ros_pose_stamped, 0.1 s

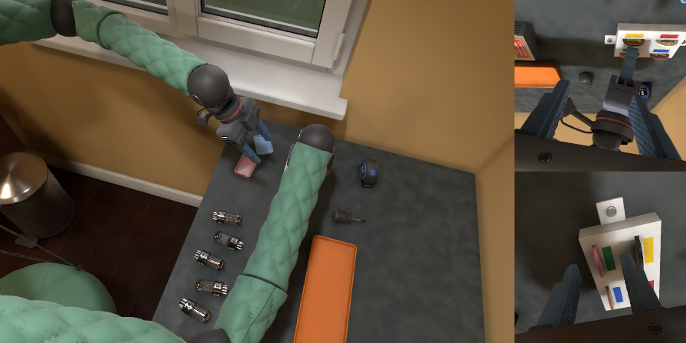R 919 -320 39, 21 15 -97, -59 81 -1, 40. L 797 -253 177, 37 -49 -79, 88 45 13, 60. Camera 415 -652 906, 38 40 -83, 79 -61 6
right_pose: {position: {x: 0.9192, y: -0.3198, z: 0.0393}, orientation: {x: -0.309, y: 0.942, z: 0.038, w: 0.125}}
right_gripper: {position: 0.0401}
left_pose: {position: {x: 0.7970, y: -0.2534, z: 0.1765}, orientation: {x: 0.511, y: 0.796, z: -0.115, w: 0.303}}
left_gripper: {position: 0.0600}

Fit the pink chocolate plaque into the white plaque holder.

right_pose: {position: {x: 0.9186, y: -0.3206, z: 0.0567}, orientation: {x: -0.309, y: 0.942, z: 0.038, w: 0.125}}
right_gripper: {position: 0.0407}
